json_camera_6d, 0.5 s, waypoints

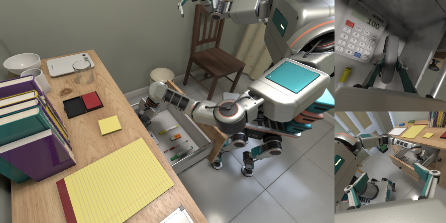R 153 -486 817, 9 97 -24, -99 12 11, 144. L -154 69 924, -45 62 64, -67 -71 21, 35. Camera 1347, 7 -68 -73
{"right": {"position": [0.153, -0.486, 0.817], "rotation": [-0.130, -0.227, -0.965, -0.987, 0.119, 0.105], "gripper": 0.144}, "left": {"position": [-0.154, 0.069, 0.924], "rotation": [-0.586, 0.338, -0.737, -0.674, -0.707, 0.212], "gripper": 0.035}}

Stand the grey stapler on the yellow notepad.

{"right": {"position": [0.153, -0.486, 0.817], "rotation": [-0.130, -0.227, -0.965, -0.987, 0.118, 0.105], "gripper": 0.144}, "left": {"position": [-0.145, 0.056, 0.907], "rotation": [-0.588, 0.342, -0.733, -0.674, -0.709, 0.210], "gripper": 0.025}}
